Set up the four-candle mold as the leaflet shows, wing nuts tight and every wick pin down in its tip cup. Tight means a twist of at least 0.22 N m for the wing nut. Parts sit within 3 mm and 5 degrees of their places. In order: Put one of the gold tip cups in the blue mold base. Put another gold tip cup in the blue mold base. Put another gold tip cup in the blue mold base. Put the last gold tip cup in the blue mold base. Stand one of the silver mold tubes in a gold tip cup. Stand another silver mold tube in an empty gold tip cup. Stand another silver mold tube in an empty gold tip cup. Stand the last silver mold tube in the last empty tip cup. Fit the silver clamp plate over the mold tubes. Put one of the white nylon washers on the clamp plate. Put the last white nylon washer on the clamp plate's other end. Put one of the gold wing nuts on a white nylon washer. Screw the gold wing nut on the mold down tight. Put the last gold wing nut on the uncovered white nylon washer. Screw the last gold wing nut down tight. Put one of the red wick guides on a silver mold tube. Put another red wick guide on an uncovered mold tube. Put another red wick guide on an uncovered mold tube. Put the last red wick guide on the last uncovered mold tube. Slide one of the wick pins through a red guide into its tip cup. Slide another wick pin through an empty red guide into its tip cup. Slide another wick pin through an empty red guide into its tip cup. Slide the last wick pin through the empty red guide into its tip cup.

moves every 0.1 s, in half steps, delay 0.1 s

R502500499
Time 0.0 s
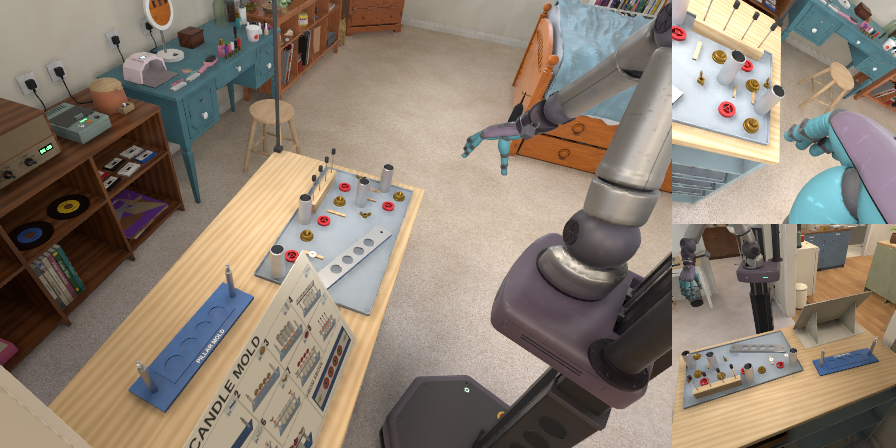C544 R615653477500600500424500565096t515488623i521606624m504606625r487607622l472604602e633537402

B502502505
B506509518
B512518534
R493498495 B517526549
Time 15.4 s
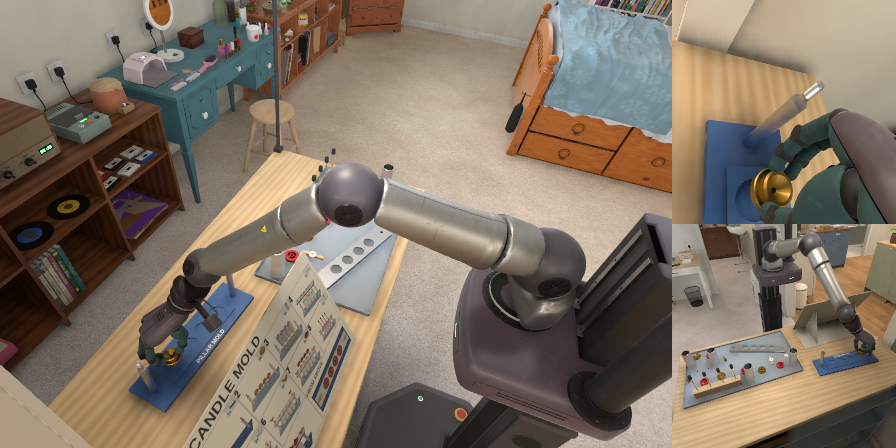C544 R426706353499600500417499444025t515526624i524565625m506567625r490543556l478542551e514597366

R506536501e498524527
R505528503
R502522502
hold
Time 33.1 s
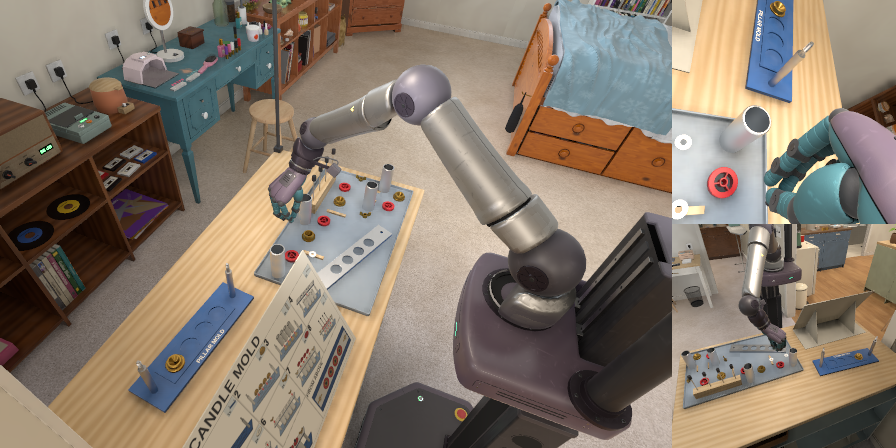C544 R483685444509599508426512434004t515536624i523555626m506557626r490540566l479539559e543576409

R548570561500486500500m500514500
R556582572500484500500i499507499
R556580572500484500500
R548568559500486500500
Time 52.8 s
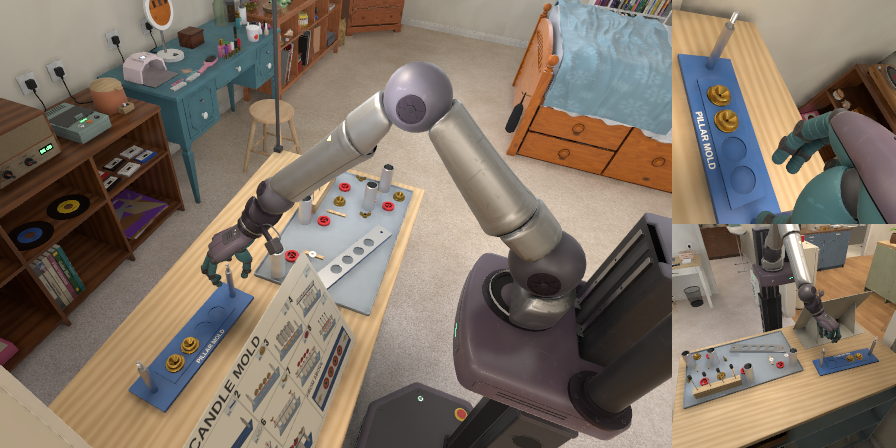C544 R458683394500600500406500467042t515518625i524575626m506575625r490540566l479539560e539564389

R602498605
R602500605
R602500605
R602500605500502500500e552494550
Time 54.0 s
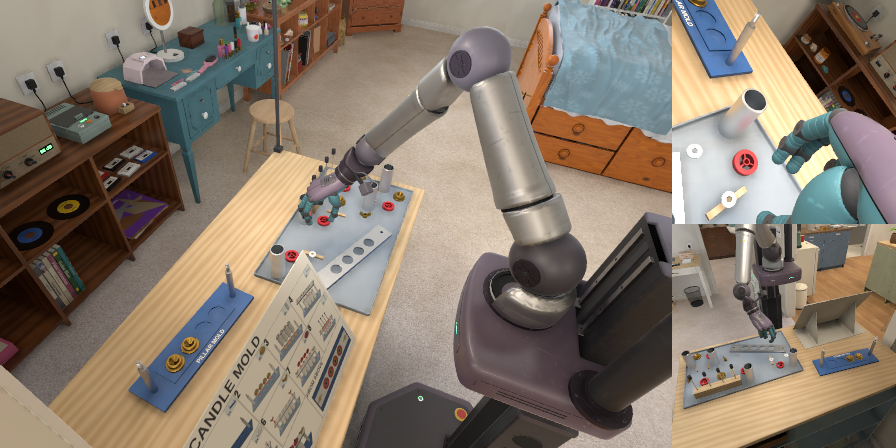C544 R505683444499600500401499488042t515518625i524575626m506575625r490540566l479539560e564560411

R577498577500550500500
R572500572502550500500
R567500566502550500500
R563500563502550500500
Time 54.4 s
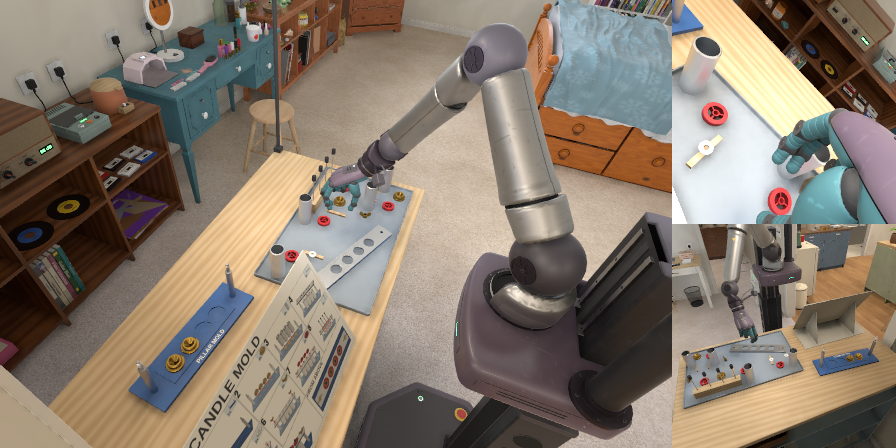C544 R518683458500600500401500516042t515518625i524575626m506575625r490540566l479539560e571559414

R560498561500550500500
R560498559500550500500
R560498559500550500500e524500508
R560500559500550500500
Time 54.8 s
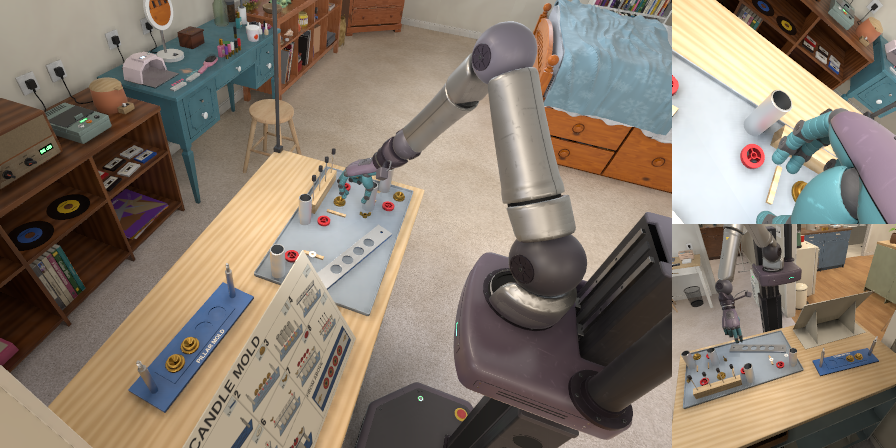C544 R528683469500600500410500544042t515518625i524575626m506575625r490540566l479539560e574558415

R560500559500550500500
R558500560500550500500
R560498559502550500500
R560498559502550500500
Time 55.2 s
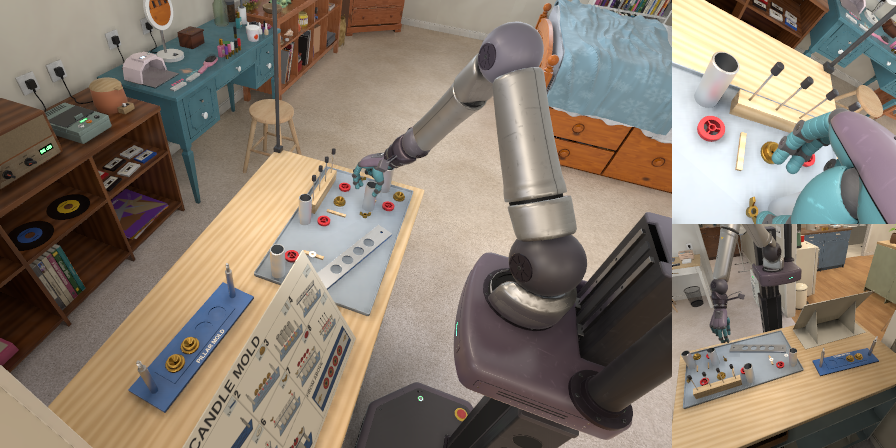C544 R538683479500600500426500568042t515518625i524575626m506575625r490540566l479539560e577559416

R560498559502550498500
R560498559500550498500
R560498561500550500500
R558496562502548500500e525512520
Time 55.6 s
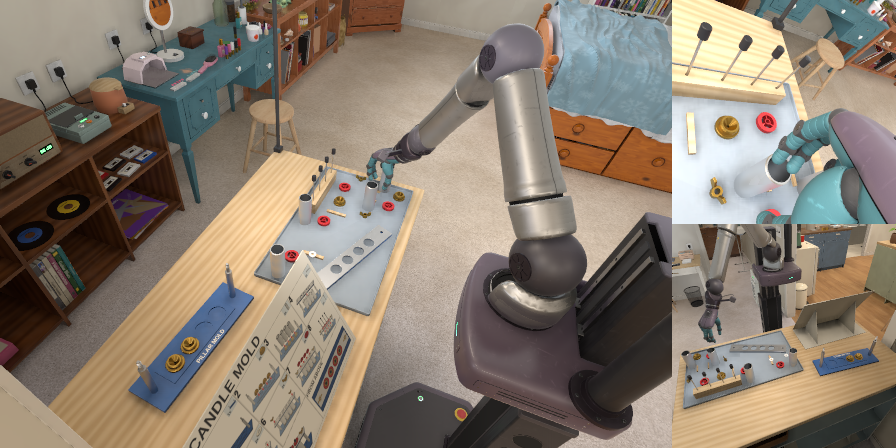C544 R548684489500600500449500586042t515518625i524575626m506575625r490540566l479539560e579560418

R558498562502548500500e553516528
R558498560500550500500e562520531
R560502559500550500500e543524530
R558508558500550500500e518528525
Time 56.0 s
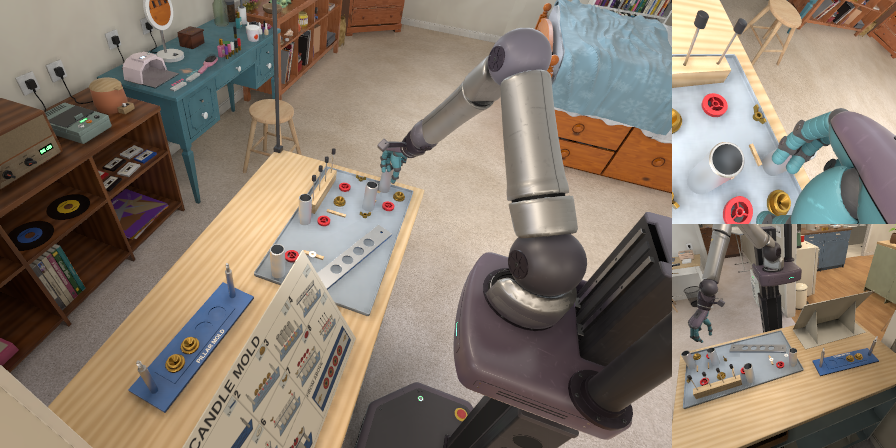C544 R559684501500600500479500598042t515518625i524575626m506575625r490540566l479539560e588564423

R555520554500550500500e496534527
R551530553502550500500e487542530
R548550547502550500500e473556535
R541570542502548498500e463568538
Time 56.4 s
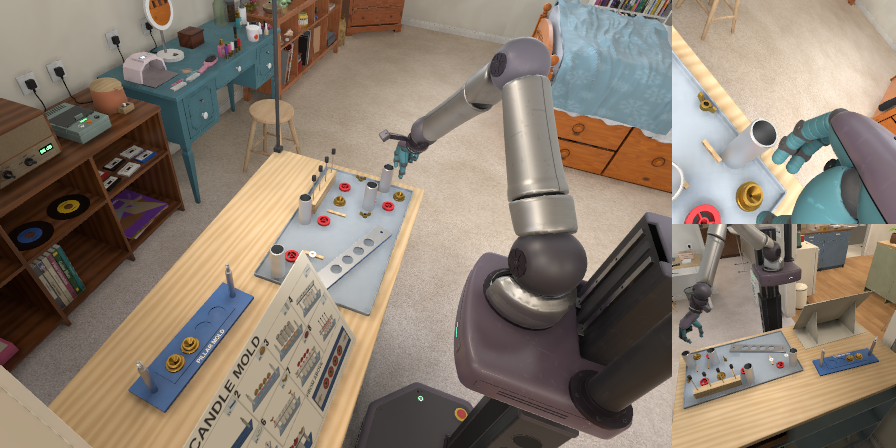C544 R566687509500600499504501600042t515518625i524575626m506575625r490540566l479539560e588568427

R531582530500540498500
R519582517502530500500
R509560507502518500500
hold
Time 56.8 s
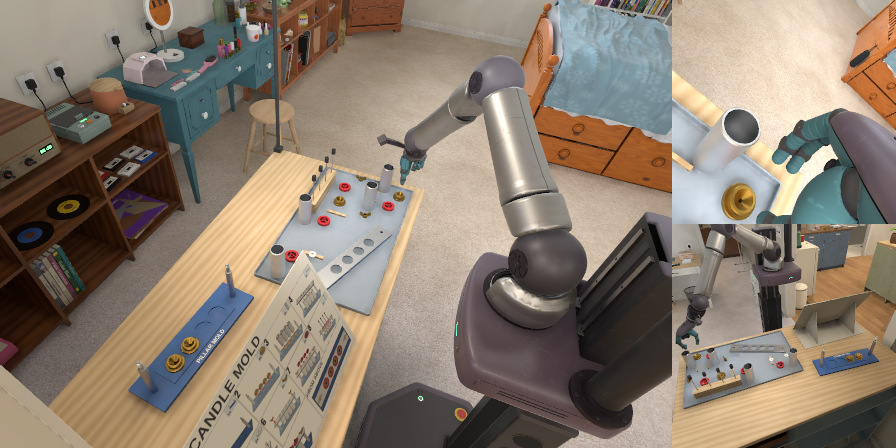C544 R572699515500600499528501596042t515518625i524575626m506575625r490540566l479539560e583579433

hold
hold
hold
hold
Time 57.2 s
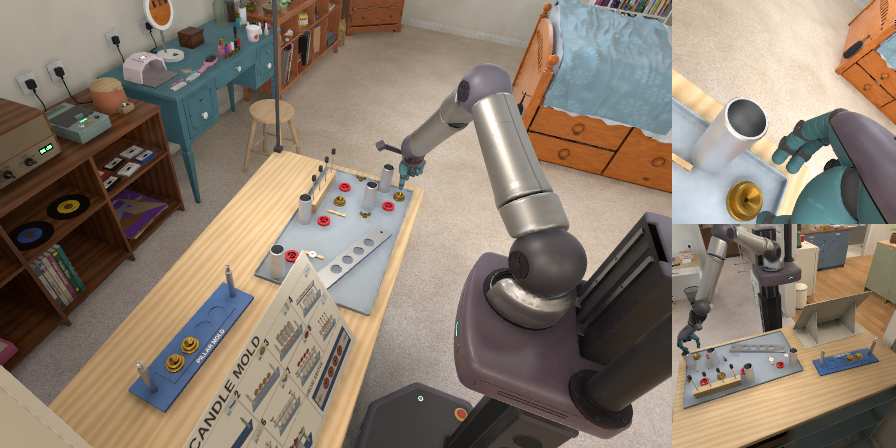C544 R573703516500600500531500595042t515518625i524575626m506575625r490540566l479539560e580583434

hold
R499498496
hold
hold
R501498496
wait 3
R500526498
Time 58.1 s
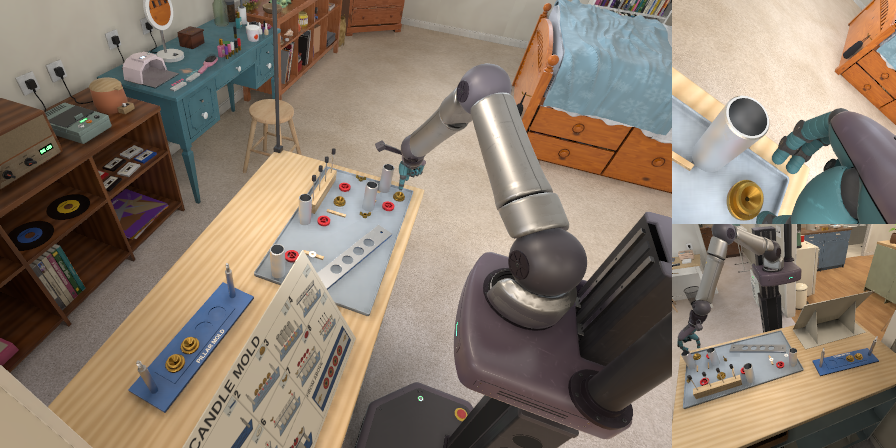C544 R572704515500600500531500595042t515518625i524575626m506575625r490540566l479539560e579583434

R500554498
R500574498
R500572498
R502550498
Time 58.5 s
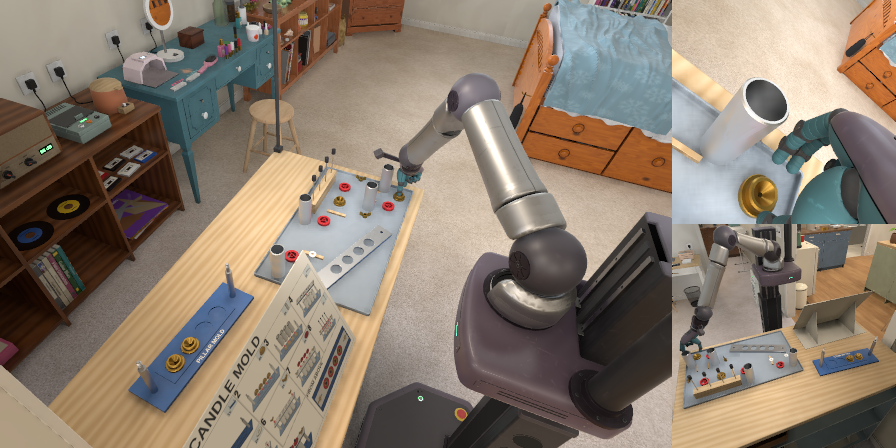C544 R572712516500600500531500595042t515518625i524575626m506575625r490540566l479539560e576588436

Re497522507
hold
R502500498
hold
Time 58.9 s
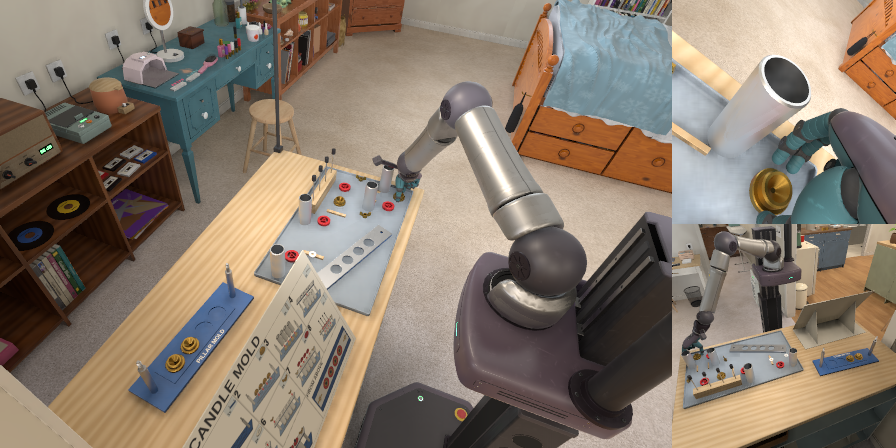C544 R572717516500600500531500595042t515518625i524575626m506575625r490540566l479539560e574593437

hold
Rt500506500i500494500m500495500
hold
Rt500506500i500494500m500495500
Rt500505500i500494500m500495500
